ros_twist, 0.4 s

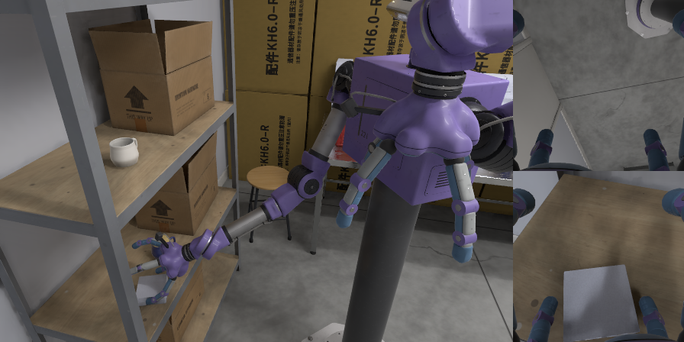R 807 -237 107, 85 -25 -46, -51 -59 -63, 178, tips 0 -99 179, 99 0 179, 0 99 179, -99 0 179. L 329 363 694, 0 0 -100, 0 -100 0, 195, tips 0 110 179, 110 0 179, 0 -110 179, -110 0 179. Camera 689 711 1001, -27 -83 -49, -95 31 0

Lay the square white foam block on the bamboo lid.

right_twist: {linear: {x: 0.007, y: 0.002, z: -0.045}, angular: {x: 0.00, y: 0.01, z: 0.00}}
right_gripper: {position: 0.178}
right_thumb: {thumb_x: 0.000, thumb_y: 0.000, thumb_z: 0.000}
right_index: {index_x: 0.000, index_y: 0.000, index_z: 0.000}
right_middle: {middle_x: 0.000, middle_y: 0.000, middle_z: 0.000}
right_ring: {ring_x: 0.000, ring_y: 0.000, ring_z: 0.000}
left_twist: {linear: {x: 0.001, y: 0.000, z: 0.000}, angular: {x: 0.00, y: 0.00, z: 0.00}}
left_gripper: {position: 0.195}
left_thumb: {thumb_x: 0.000, thumb_y: 0.000, thumb_z: 0.000}
left_index: {index_x: 0.000, index_y: 0.000, index_z: 0.000}
left_middle: {middle_x: 0.000, middle_y: 0.000, middle_z: 0.000}
left_ring: {ring_x: 0.000, ring_y: 0.000, ring_z: 0.000}
